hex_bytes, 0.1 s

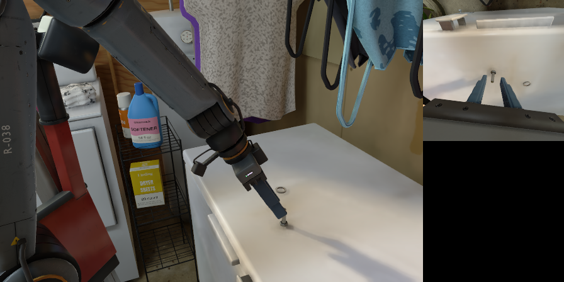R 113 467 628, 49 87 6, -13 1 99, 40. Camera 523, -3 42 91, 100 7 0

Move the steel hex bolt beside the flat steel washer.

7F480087C7FB810802B0C
